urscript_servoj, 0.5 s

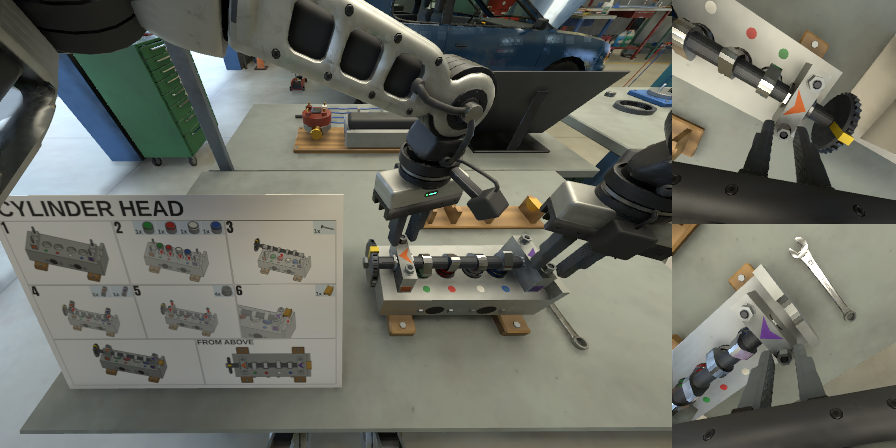R joints 74 85 -63 132 -84 99 -108, 303 -322 148, 0 0 -100, -42 -91 0, 22. L joints 121 -10 -113 85 -54 68 99, 360 -111 147, 0 0 -100, -31 95 0, 22. Torso joints 379. Base. Head 0 47. Camera 120 0 432, 68 0 -73, 0 -100 0
servoj([1.2867, 1.4767, -1.0976, 2.3006, -1.4620, 1.7317, -1.8772]) # right
rq_move(203) # right
servoj([2.1069, -0.1681, -1.9799, 1.4899, -0.9496, 1.1824, 1.7293]) # left
rq_move(203) # left
set_torso([0.379])
set_base([0.000, 0.000, 0.0000])
set_head([0.0000, 0.8199])

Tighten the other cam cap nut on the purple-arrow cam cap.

servoj([1.2754, 1.4792, -1.0858, 2.3026, -1.4634, 1.7299, -2.2860]) # right
rq_move(254) # right
servoj([2.1689, -0.1954, -2.0413, 1.4918, -0.8619, 1.1279, 2.0895]) # left
rq_move(254) # left
